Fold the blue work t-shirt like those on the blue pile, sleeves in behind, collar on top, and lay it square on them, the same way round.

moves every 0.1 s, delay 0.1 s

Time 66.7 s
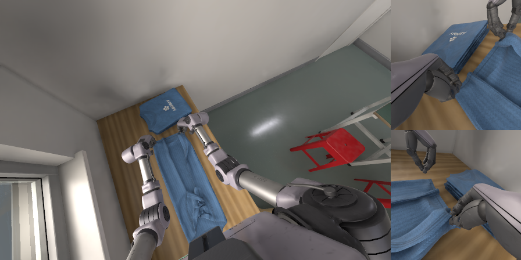C569 R479715326488596476412501548000t515539625i521554626m505553627r489547621l472549609e537646257 L433715304517598500504499400000t515453620i521445626m505449625r489449621l471448610e464650213

L500504502500501501500t499526502i502479501m500480501r498480501l496482501
L501506503500502502500t500523501i502483500m500479500r498477500l496480500
L501509503500503503500t500514501i501488500r499484499
L501510504501503503500l498492499
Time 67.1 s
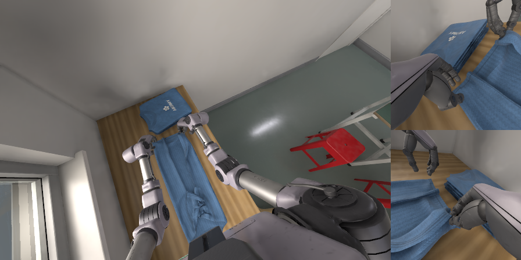C569 R479715326488596476412501548000t515539625i521554626m505553627r489547621l472549609e537646257 L433717304516599500503499400034t514478623i523428627m505430626r487431623l467431611e463649214

L501511504501503503500i500497500l499496499
L501511503500503503500i500500499
L501512502500503503500t501499500
L501512502500502504500
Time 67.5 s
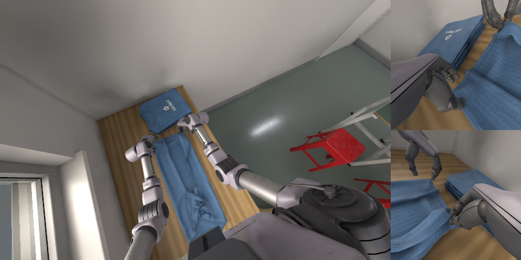C569 R479715326488596476412501548000t515539625i521554626m505553627r489547621l472549609e537646257 L433722306512599499498500400046t514484624i523423626m505423625r487424621l466423609e463648216

L500511502501500505500t501499501
L501511501501500505500
L501511500500500504500
L500510500500500504500
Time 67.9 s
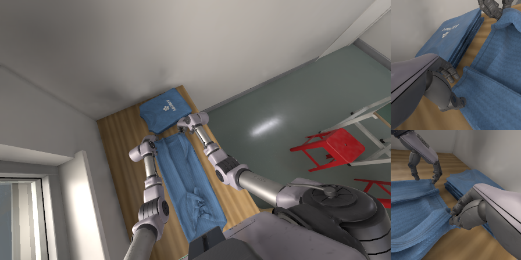C569 R479715326488596476412501548000t515539625i521554626m505553627r489547621l472549609e537646257 L433727307505600500496500400045t515483624i523423626m505423625r487424621l466423609e463648218

L500507501500500503500
L501505500500500502500
L500503500
L500501500500500501500
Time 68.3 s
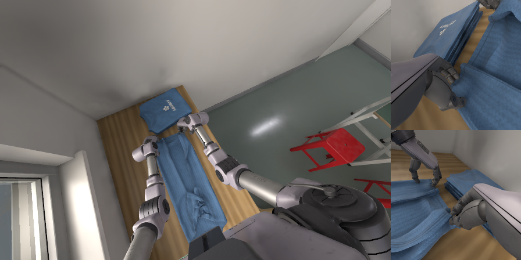C569 R479715326488596476412501548000t515539625i521554626m505553627r489547621l472549609e537646257 L433730307501600500496500400044t515483625i523423626m505423625r487424621l466423609e464647219

L500500500
hold
hold
hold
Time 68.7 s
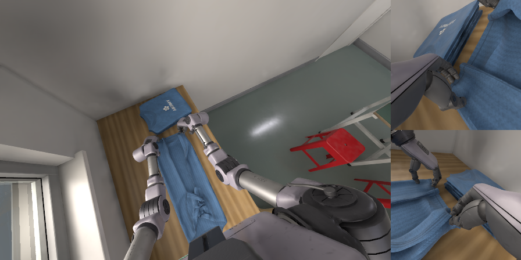C569 R479715326488596476412501548000t515539625i521554626m505553627r489547621l472549609e537646257 L433730307500600500496500400044t515483625i523423626m505423625r487424621l466423609e464647219

L500502500
L500503500
L499503500
L500503500
L500503500
